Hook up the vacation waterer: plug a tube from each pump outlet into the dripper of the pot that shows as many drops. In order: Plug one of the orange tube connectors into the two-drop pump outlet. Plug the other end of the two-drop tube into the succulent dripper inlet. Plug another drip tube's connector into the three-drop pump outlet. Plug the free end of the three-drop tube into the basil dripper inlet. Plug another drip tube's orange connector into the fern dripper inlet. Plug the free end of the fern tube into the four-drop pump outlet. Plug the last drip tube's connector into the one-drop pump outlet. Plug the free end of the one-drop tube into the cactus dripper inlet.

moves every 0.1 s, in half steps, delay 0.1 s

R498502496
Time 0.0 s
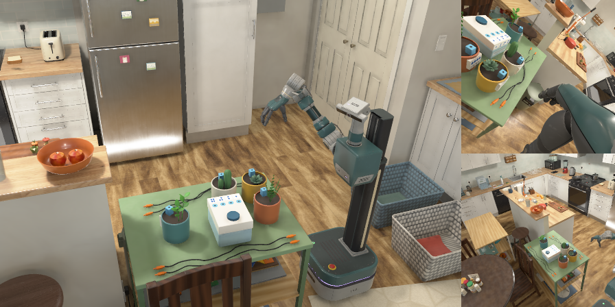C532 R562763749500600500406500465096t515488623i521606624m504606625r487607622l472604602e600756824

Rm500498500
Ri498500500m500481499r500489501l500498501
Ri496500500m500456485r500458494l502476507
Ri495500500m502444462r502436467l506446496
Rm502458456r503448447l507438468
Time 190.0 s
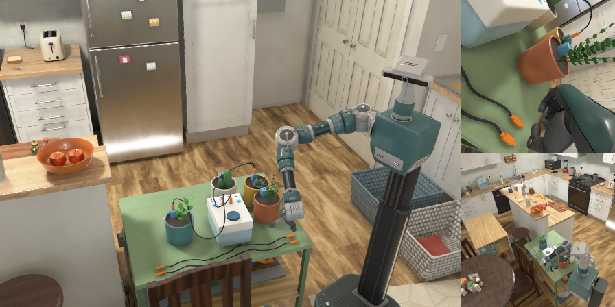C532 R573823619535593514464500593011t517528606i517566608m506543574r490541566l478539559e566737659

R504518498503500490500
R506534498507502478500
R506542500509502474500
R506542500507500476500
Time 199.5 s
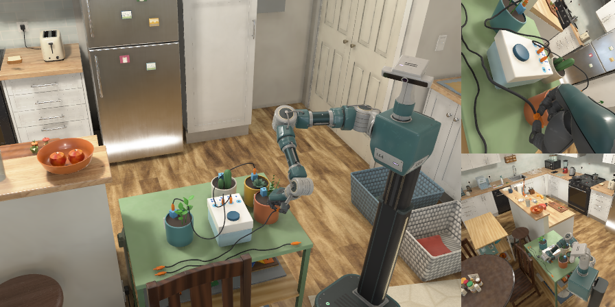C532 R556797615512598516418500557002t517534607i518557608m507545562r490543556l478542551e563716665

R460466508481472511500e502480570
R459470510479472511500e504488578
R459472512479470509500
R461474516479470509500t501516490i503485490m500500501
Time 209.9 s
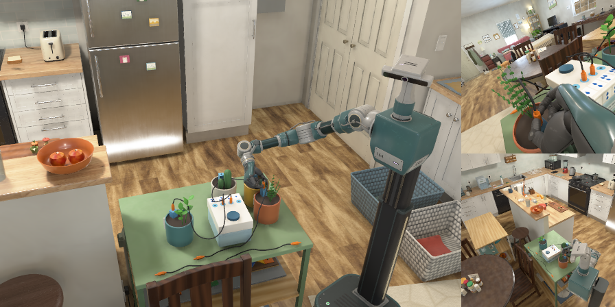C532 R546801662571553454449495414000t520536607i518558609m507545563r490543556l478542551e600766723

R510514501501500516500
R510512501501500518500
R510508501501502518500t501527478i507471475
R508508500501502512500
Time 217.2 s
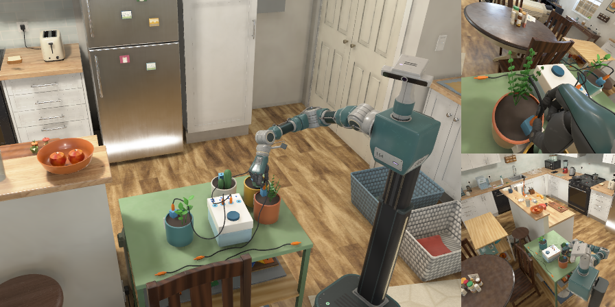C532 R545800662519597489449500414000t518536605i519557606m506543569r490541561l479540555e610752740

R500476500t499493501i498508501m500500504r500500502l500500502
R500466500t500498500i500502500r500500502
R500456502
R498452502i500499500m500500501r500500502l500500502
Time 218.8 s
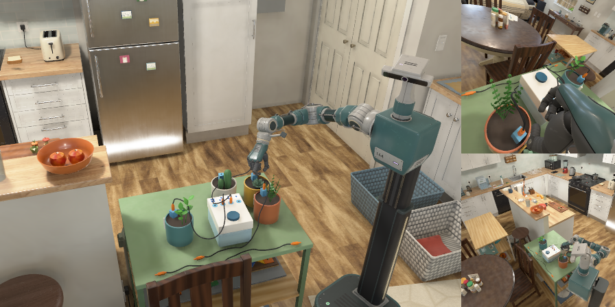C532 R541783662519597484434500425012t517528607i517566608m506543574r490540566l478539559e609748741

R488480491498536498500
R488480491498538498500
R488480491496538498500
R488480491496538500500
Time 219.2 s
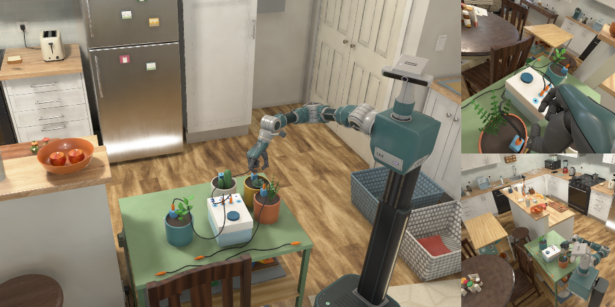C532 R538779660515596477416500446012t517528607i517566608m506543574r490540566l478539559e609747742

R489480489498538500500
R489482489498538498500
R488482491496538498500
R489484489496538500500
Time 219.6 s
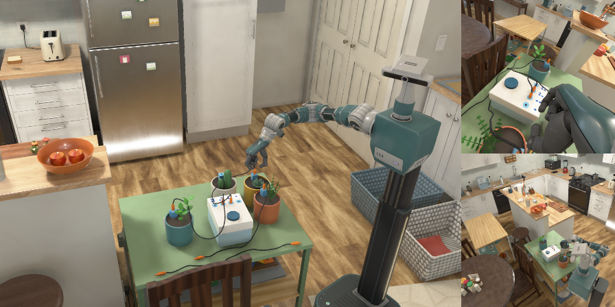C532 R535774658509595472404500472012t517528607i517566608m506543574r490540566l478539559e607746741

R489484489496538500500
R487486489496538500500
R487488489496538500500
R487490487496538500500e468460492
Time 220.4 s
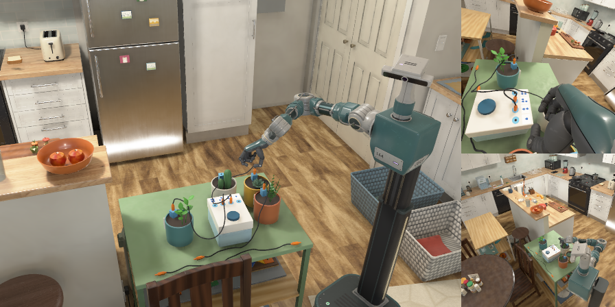C532 R527770653491594466404500526012t517528607i517566608m506543574r490540566l478539559e594730737

R490500493498524500500e479500483
R489504489498530502500e480564467
R487508485496536502500
R485508481496538502500e473572444
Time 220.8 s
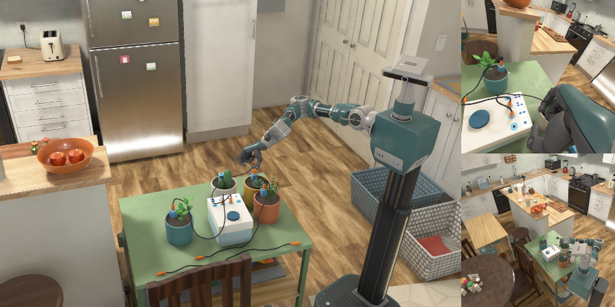C532 R524770651482593467412500548012t517528607i517566608m506543574r490540566l478539559e590739730

R483510483498538502500e473554444
R485510485498536504500
R485512485498536504500
R485512485498538502500
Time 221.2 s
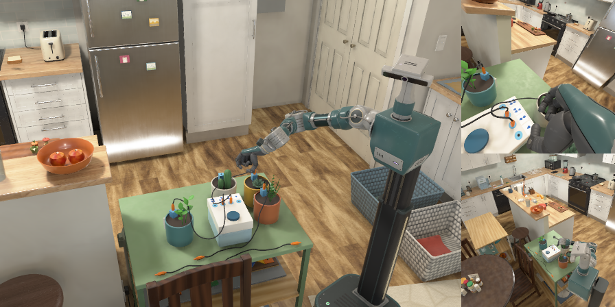C532 R519772648472591471429500570012t517528607i517566608m506543574r490540566l478539559e584751717

R485510485498534502500
R489508487500528504500
R494506492500520502500
hold
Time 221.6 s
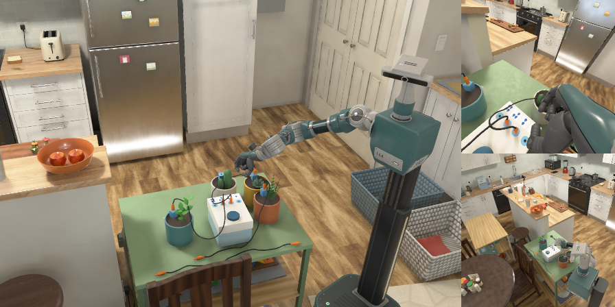C532 R516774646465591477445500584012t517528607i517566608m506543574r490540566l478539559e581757706

R502502500
hold
hold
B501502499
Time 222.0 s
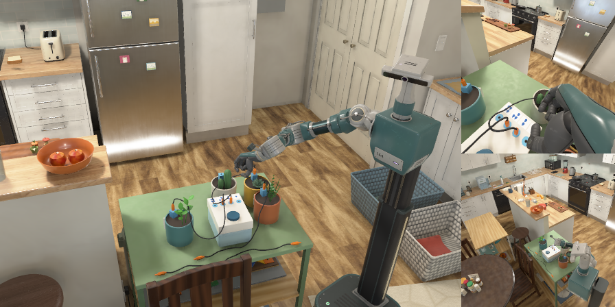C532 R516774646465591477446500584012t517528607i517566608m506543574r490540566l478539559e581757706

B506511496
B513525491
B520538487
B524546485
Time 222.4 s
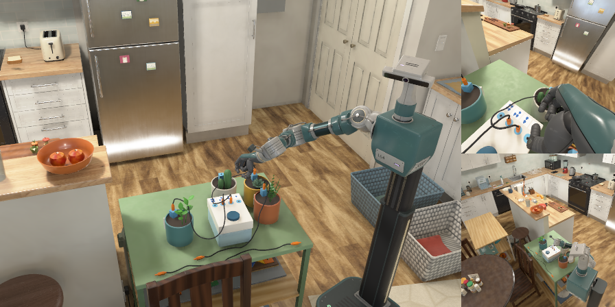C532 R517774642465591478448501585012t517528607i517566608m506543574r490540566l478539559e583757702

B525547484
B522542485
B517531489
B509517494
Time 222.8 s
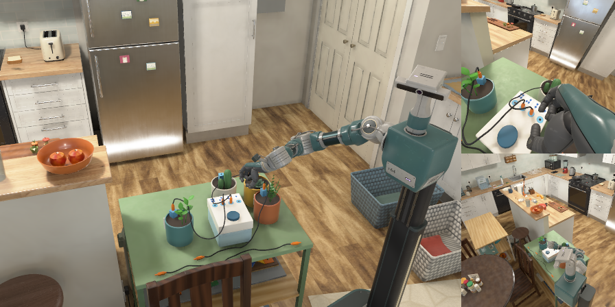C532 R520774625463591480452500588012t517528607i517566608m506543574r490540566l478539559e590757682

B504507497
B507510495
B516522490
B525536486
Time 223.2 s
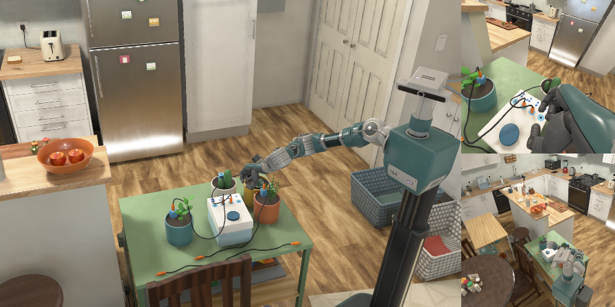C532 R520774625463591480454501589012t517528607i517566608m506543574r490540566l478539559e591757677

B530544484
B531545484
B528539485
B520529488
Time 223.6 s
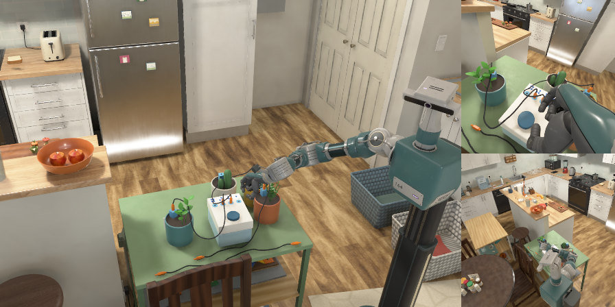C532 R520774607462591482457500590012t517528607i517566608m506543574r490540566l478539559e592757662

B509515492
B503505495
B508505495
B521512491
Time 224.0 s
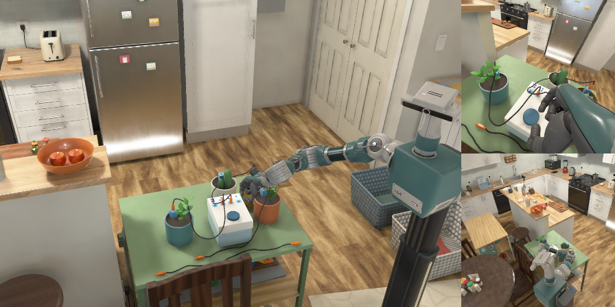C532 R519774605462591482459500591012t517528607i517566608m506543574r490540566l478539559e594757656

B534520487
B542524485
B544525484
B540523485
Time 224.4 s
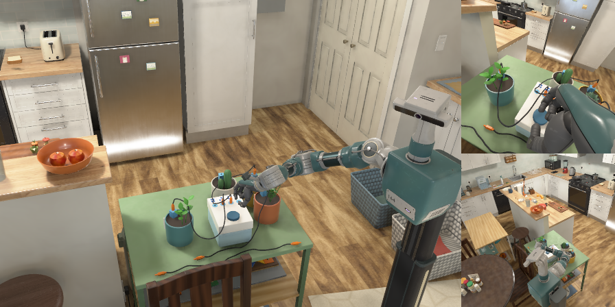C532 R511775596461591484463500593012t517528607i517566608m506543574r490540566l478539559e588757645

R510498509 B532518488
B520511492
B508504498
B505502498
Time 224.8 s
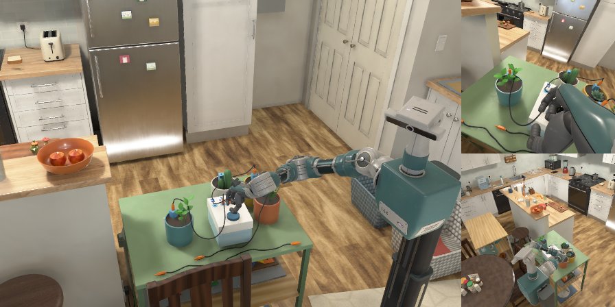C532 R504775588461591486466500594012t517528607i517566608m506543574r490540566l478539559e583757637

B513506495
B526511490
B538515487
B544518486
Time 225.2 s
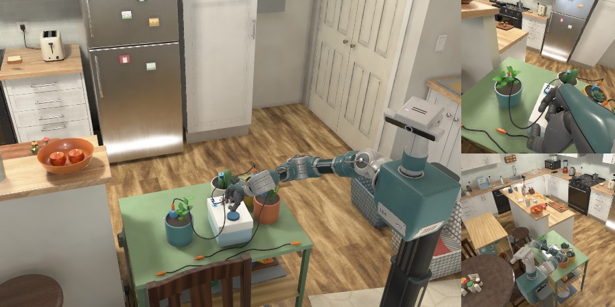C532 R501774589460591486468500595012t517528607i517566608m506543574r490540566l478539559e582756635

B544519486
B539517487
B532513489
B522508492
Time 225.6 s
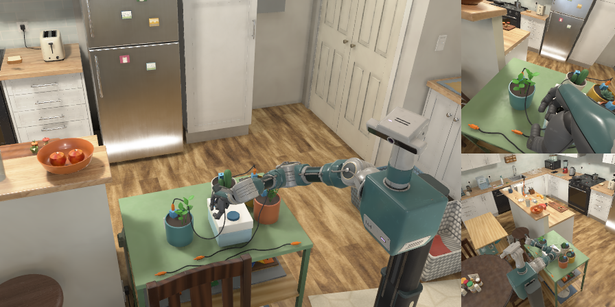C532 R487774579460591488472500596012t517528607i517566608m506543574r490540566l478539559e570756623

B510504496
hold
hold
hold
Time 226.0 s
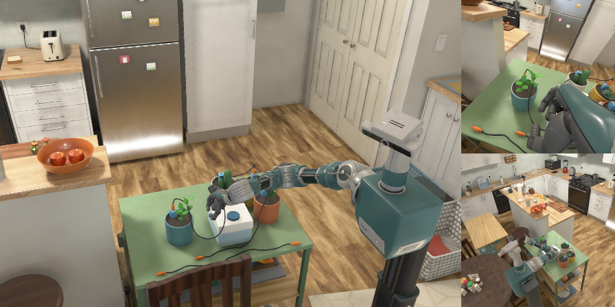C532 R486774579460591489473500596012t517528607i517566608m506543574r490540566l478539559e568755622

hold
hold
hold
hold
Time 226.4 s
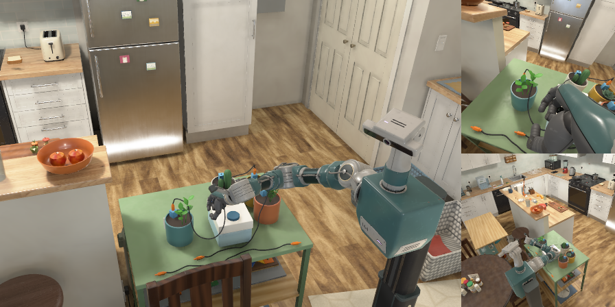C532 R485774579460591489473500596012t517528607i517566608m506543574r490540566l478539559e568756621

hold
hold
R506524498
R506550496
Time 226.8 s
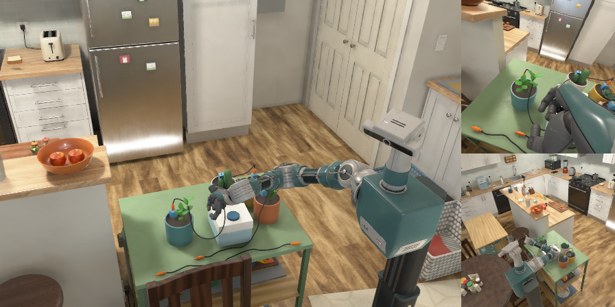C532 R485774579460591489473500596012t517528607i517566608m506543574r490540566l478539559e568756621

R506576494
R506594494500500502500
R506604496500498502500e506538472
R506608498e504536470
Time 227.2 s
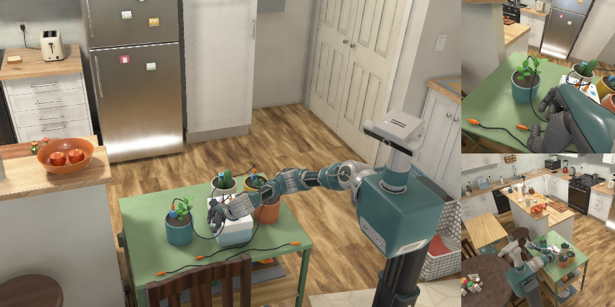C532 R486792578459591488472500596012t517528607i517566608m506543574r490540566l478539559e572761620

R506606500e500538464
R506600502e498538462
R504586504
R502570504
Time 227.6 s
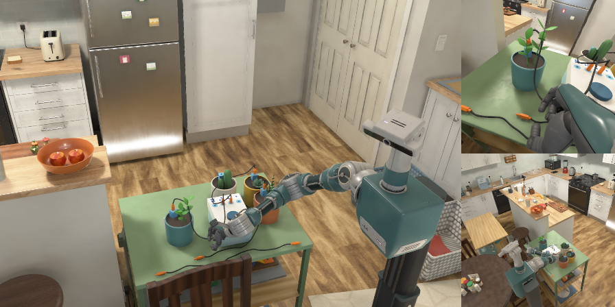C532 R486815578460591488471500596012t517528607i517566608m506543574r490540566l478539559e576767619

R504556504
R504540504
R504522502
hold
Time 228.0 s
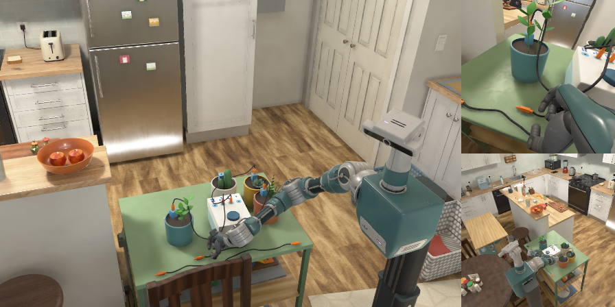C532 R486826578460591488471500596012t517528607i517566608m506543574r490540566l478539559e578771616

hold
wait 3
R506498502
hold
hold
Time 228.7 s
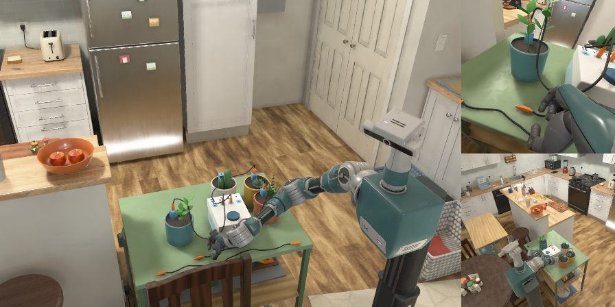C532 R486826579459591488471500596012t517528607i517566608m506543574r490540566l478539559e579771616

hold
R489514511502500498500
R475526521502498496500
R471532522502496496500
R473532523500496496500
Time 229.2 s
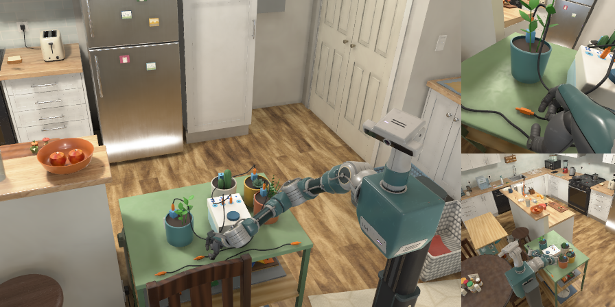C532 R482829582461592488470500596012t517528607i517566608m506543574r490540566l478539559e577772614

R479532519500498496500
R485530513e466508458
R496528508502500498500
R502526506
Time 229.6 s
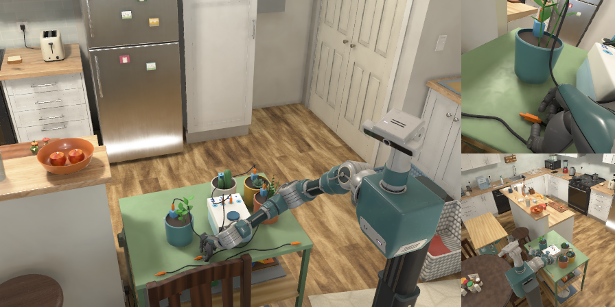C532 R477837585464593488469500595012t517528607i517566608m506543574r490540566l478539559e574772612

R504522502
R504516500
R504508500
hold
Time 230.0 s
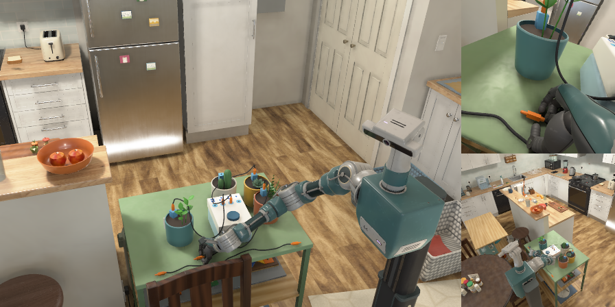C532 R476841585465593489469500595012t517528606i517566608m506543574r490540566l478539559e574774610

hold
Rt500505500i501495500
hold
R506502500500500502500i501495500
Ri500495500
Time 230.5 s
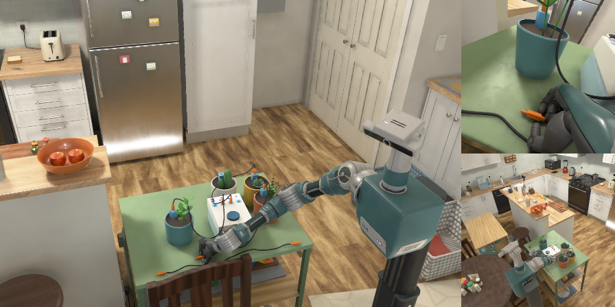C532 R476841585465593488469500595007t518530607i518562608m506543574r490540566l478539559e574774610

Ri500495500
Rt499503500i500495500
R504502502t499504500i500499500
Rt500502499i501498499
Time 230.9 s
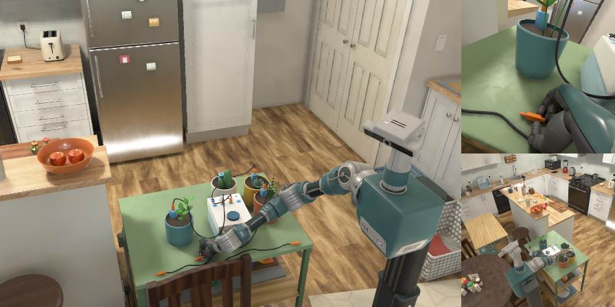C532 R477841585464593488468500595004t518532607i518558608m506543574r490540566l478539559e575774610

Rt500505497i501494497m500500498r500500498l501500498
Rt501507496i502491495m500500497r500500497
Rt500508496m500500497l501501497
Ri501492496m500500497r500500497
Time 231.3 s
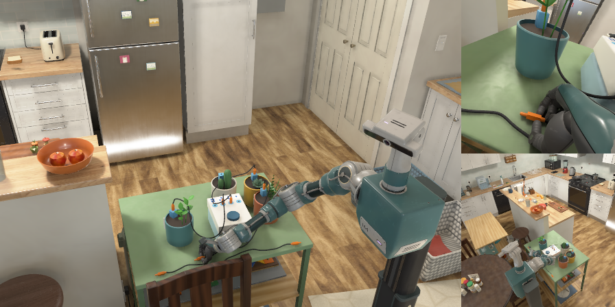C532 R476841585464593488468500595002t518533606i519557608m506543573r490540565l479539558e575774610

Rm500500497r500500497l500500498
Ri501492496m500500497l500500498
Rm500500497r500500497l500500498
R506492498t501514492i503485491m500500497l500501498
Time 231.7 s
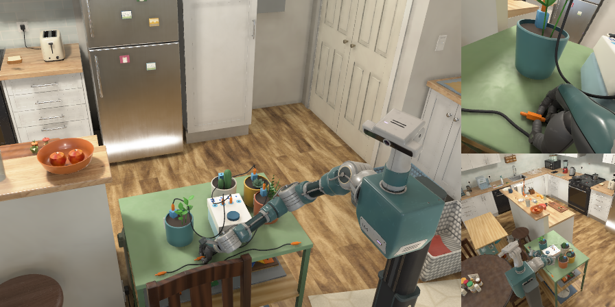C532 R476841585464593488468500595001t518534606i519556608m506543569r490540561l479540555e575774610

R506480494t503524485i505477483m500500497r500501498l500501498
R509462488t503523486i505478484m500500497r500501498l500501498
R515450483t502519490i504481488m500500497r500501497l500501498
R521440477t501515492i503485491l500501498
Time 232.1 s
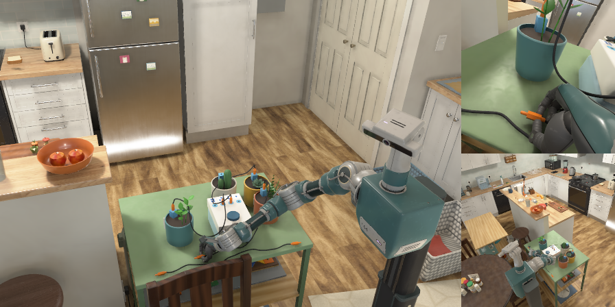C532 R477837584464593488469500595000t518535605i519556608m506543565r491541559l479541553e575773611

R526430473m500501498r499501498e477490489
R527416477500500498500t502519489i504481487e474484493
R525404487t503522487i505479485m500502499r499502499e474480495
R520398503502496492500t503524484i505477482m500501500e470472498
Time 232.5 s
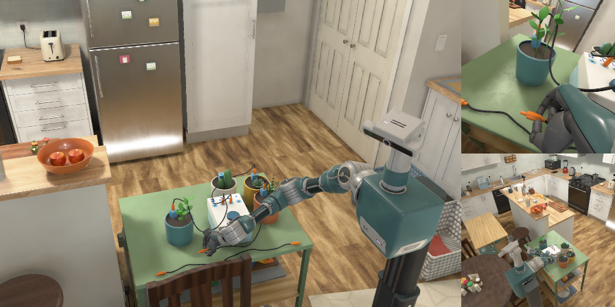C532 R482821578464593488468500595000t518535606i519556608m506544563r490542556l478542551e574769615

R515402525507488482500t504526482i506475480e466462504
R510410541509484474500t504528479i507473477e462458504
R507420546512484471500e462458500
R507430546512482471500t504527481i507474479
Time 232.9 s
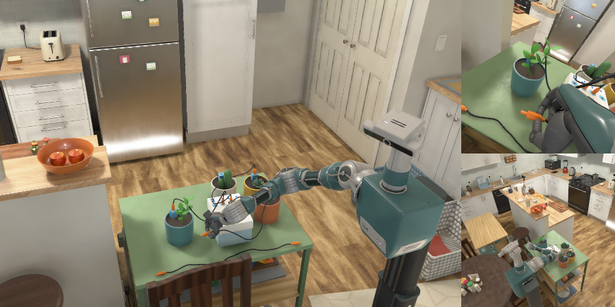C532 R485798584479597491460499592000t518536606i519556608m506545563r490543556l478542551e571756623

R505438546514482471500t503523484i506477482m500500499r500501499l500500499
R505444548516482471500t502520488i504480486m500501498r500501498l500501498
R505450546518482473500t502516491i504483490
R506456544518484473500t501514492i503484491l501500500
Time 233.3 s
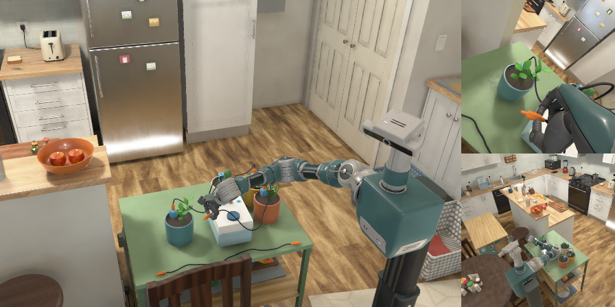C532 R486786593499600500449500586000t518536606i519556608m506545562r490544555l478543550e568749626

R506462544518484473500m500499501r500500501l500499501
R506468542519482475500
R508474540519482477500
R508480540521482477500
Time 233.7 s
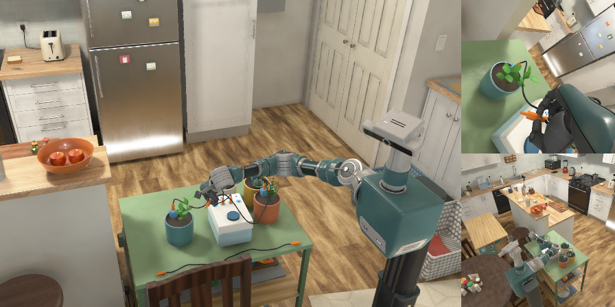C532 R486777603518597515438500578001t518535606i519556609m506545561r490544555l477542550e565743626

R506484538521482477500
R506490536521482477500
R508496536523482477500
R508500536525482479500
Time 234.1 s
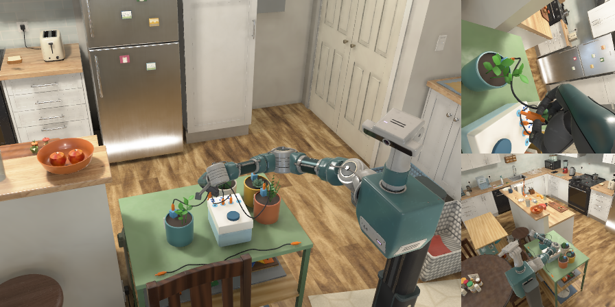C532 R487773614533587536426500568001t518535606i519556609m506545562r490544555l477542550e564739626

R508504536525482481500
R508508535525482481500
R508512535525484483500
R508514535527482483500
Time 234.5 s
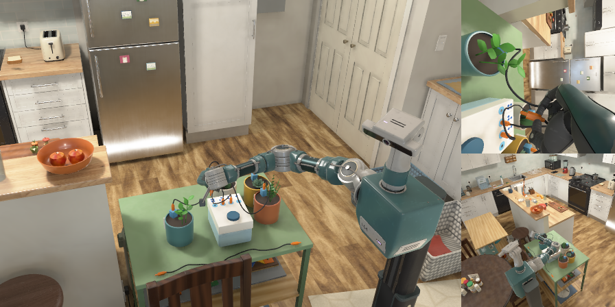C532 R488773621539574555419500558001t518535606i519556609m506545562r490544555l477542550e564737627

R510516535527482483500
R510516533527482485500
R510518531527482487500
R510518529527484487500
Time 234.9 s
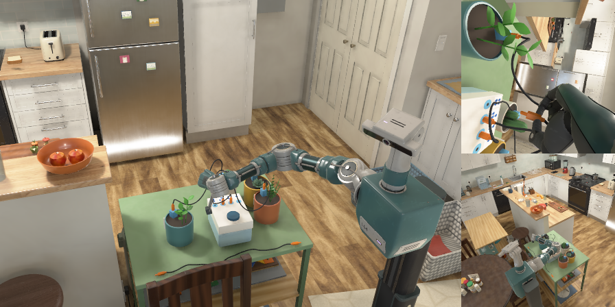C532 R489775629539556573412500547001t518535606i519556609m506545562r490544555l477542550e566737629

R509518527525486489500
R509520523521488491500
R509520519518490495500
R507524510514492497500
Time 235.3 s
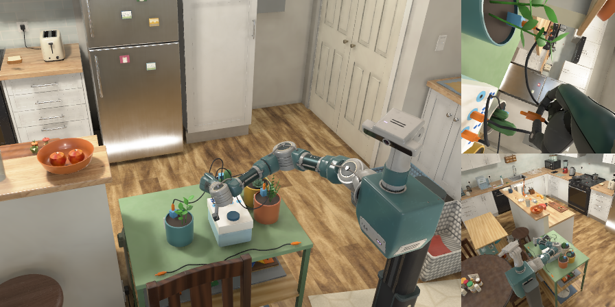C532 R489779636534538586407500536001t518535606i519556609m506545562r490544555l477542550e568737631

R506528504510492497500
R506522500506496498500
hold
R506502500500500500500
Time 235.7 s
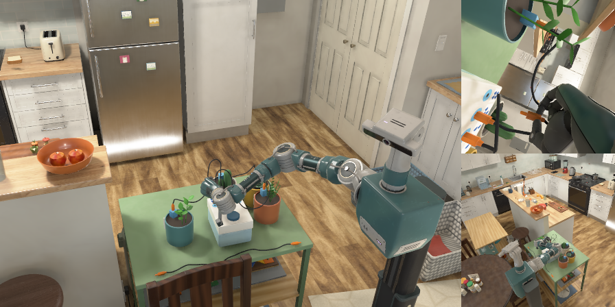C532 R489783638530529591405500531001t518535606i519556609m506545562r490544555l477542550e568739630

R504500500
hold
hold
R508518498496500504500
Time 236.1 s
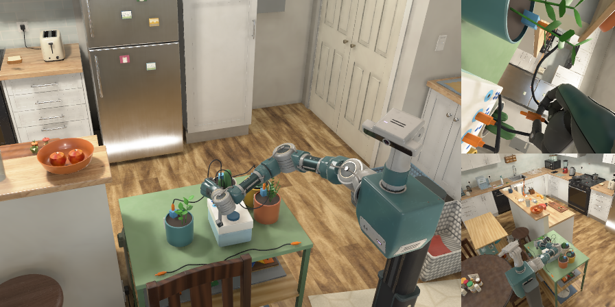C532 R489784638530529591405500531001t518535606i519556609m506545562r490544555l477542550e568739630

R510536497492500508500e479524473
R510542497489500509500
R508538496489500509500
R508536496492500508500
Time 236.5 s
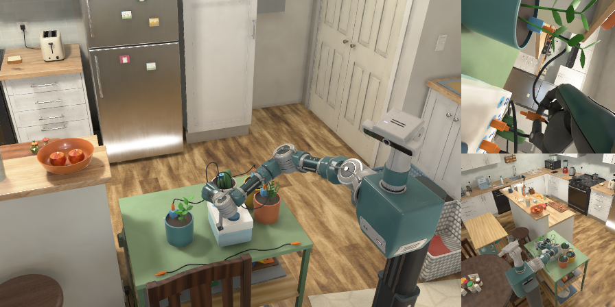C532 R490791637528536589405497531001t518535606i519556609m506545562r490544555l477542550e569740630

R508532498496500506500
R506526500
R504520500
hold
